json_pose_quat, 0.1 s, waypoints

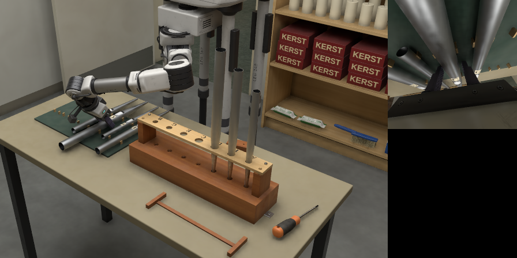R 568 -75 26, -53 0 -85, -1 -100 0, 45. Base. Camera 1604 1139 933, -68 -52 -51, -62 79 1
{"arm": {"position": [0.568, -0.075, 0.026], "rotation": [0.001, 0.962, -0.004, -0.274], "gripper": 0.045}, "base": [0.000, 0.000, 0.000]}

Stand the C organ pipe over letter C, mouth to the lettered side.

{"arm": {"position": [0.569, -0.076, 0.027], "rotation": [0.001, 0.961, 0.001, -0.276], "gripper": 0.025}}
